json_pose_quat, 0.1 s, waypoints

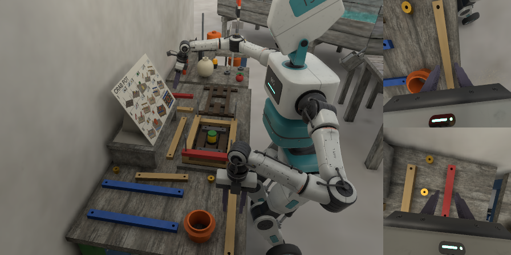R 568 -561 93, 25 -5 -97, -20 -98 0, 49. L 371 420 86, 0 0 -100, -98 22 0, 46. Base. Camera 548 1055 900, -4 -81 -58, -100 5 -1
{"right": {"position": [0.568, -0.561, 0.093], "rotation": [0.012, 0.987, -0.099, 0.126], "gripper": 0.049}, "left": {"position": [0.371, 0.420, 0.086], "rotation": [0.000, 0.624, -0.781, -0.001], "gripper": 0.046}, "base": [0.000, 0.000, 0.000]}

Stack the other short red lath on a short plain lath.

{"right": {"position": [0.570, -0.568, 0.078], "rotation": [0.015, 0.987, -0.099, 0.129]}, "left": {"position": [0.370, 0.420, 0.085], "rotation": [0.005, 0.624, -0.781, 0.001]}}
